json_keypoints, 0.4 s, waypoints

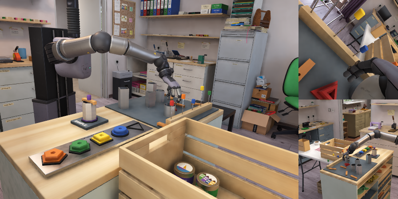R 642 -57 60, 0 0 -100, 84 -54 0, 45, tips 13 11 104, 20 68 105, 5 68 105, -8 34 55. Base. Camera 810 -1016 340, -28 92 -28, 95 30 5
{"arm": {"points": [642.1, -57.4, 179.6, 614.6, -39.4, 59.7, 669.1, -74.8, 59.5], "thumb": [12.7, 10.7, 104.2], "index": [19.6, 68.3, 105.0], "middle": [5.1, 68.2, 104.9], "ring": [-8.4, 33.9, 55.4]}, "base": [0.0, 0.0, 0.000]}

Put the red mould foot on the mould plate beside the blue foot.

{"arm": {"points": [640.7, -59.0, 151.8, 613.4, -40.8, 31.9, 668.2, -76.4, 31.8], "thumb": [12.8, 10.4, 104.2], "index": [19.6, 68.4, 105.0], "middle": [5.1, 68.3, 105.3], "ring": [-8.4, 33.8, 55.7]}, "base": [-0.1, -0.1, 0.000]}
